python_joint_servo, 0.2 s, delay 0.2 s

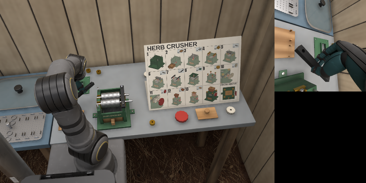R joints 31 -10 38 133 25 31 -60, 391 68 139, -2 -29 -96, 71 67 -22, 11, tips 13 24 104, 18 47 106, 4 49 105. Torso joints 532. Base. Camera -371 -164 956, 66 0 -75, -6 -100 -5
arm.servo_j([0.540, -0.172, 0.659, 2.324, 0.442, 0.543, -1.041])
arm.gripper.move(0.011)
arm.move_thumb(0.013, 0.024, 0.104)
arm.move_index(0.018, 0.047, 0.106)
arm.move_middle(0.004, 0.049, 0.105)
torso.move(0.532)
base.move(0.000, 0.000, 0.000)

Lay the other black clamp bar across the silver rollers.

arm.servo_j([0.471, -0.170, 0.131, 2.293, 0.749, 1.117, -2.226])
arm.gripper.move(0.000)
arm.move_thumb(0.015, 0.042, 0.099)
arm.move_index(0.017, 0.034, 0.101)
arm.move_middle(0.004, 0.044, 0.103)
